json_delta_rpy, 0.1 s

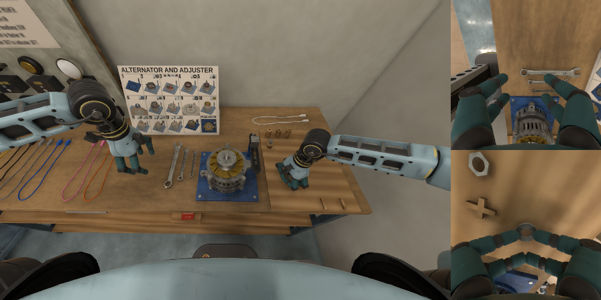R 387 -238 12, -3 6 -100, -93 -38 0, 17, tips 19 -16 109, 19 17 109, -19 5 108, -19 -7 107. L 379 259 164, 0 0 -100, 100 0 0, 55, tips 19 35 132, 19 -36 131, -19 -35 131, -19 35 131. Base. Head 0 54. Camera 126 0 578, 58 0 -81, 0 -100 0

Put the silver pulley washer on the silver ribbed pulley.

{"right": {"position": {"x": -0.1, "y": 0.6, "z": 0.9}, "grip": 0.02}}
